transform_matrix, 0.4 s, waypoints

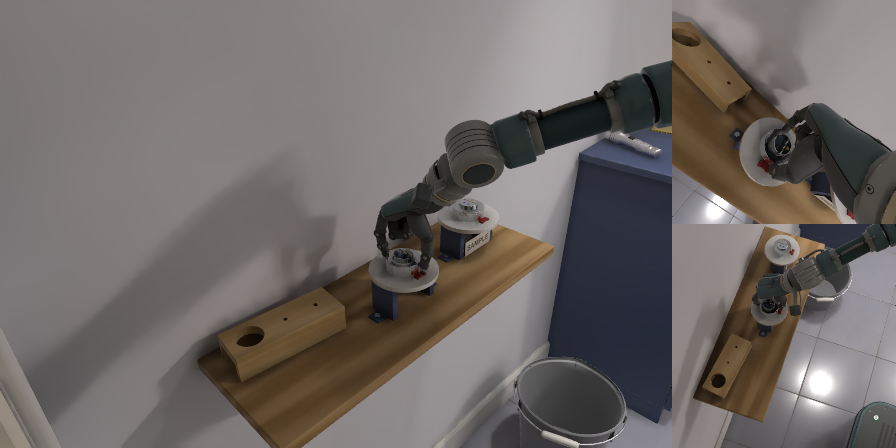R 660 -156 92, -1 1 -100, 98 19 -1, 38, tips 12 10 124, 16 81 125, 6 45 63, -10 43 56, -22 42 51. Camera 153 362 573, 69 -52 -50, -63 -77 -7
matrix: -0.190 0.982 -0.008 0.660 0.982 0.190 0.006 -0.156 0.008 -0.006 -1.000 0.092; gripper: 0.038; thumb: 0.012 0.010 0.124; index: 0.016 0.081 0.125; middle: 0.006 0.045 0.063; ring: -0.010 0.043 0.056; little: -0.022 0.042 0.051

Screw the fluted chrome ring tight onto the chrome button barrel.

matrix: -0.215 0.977 0.017 0.659 0.977 0.215 -0.002 -0.156 -0.006 0.016 -1.000 0.111; gripper: 0.056; thumb: 0.015 -0.002 0.124; index: 0.015 0.094 0.126; middle: 0.006 0.044 0.070; ring: -0.010 0.041 0.064; little: -0.021 0.039 0.057
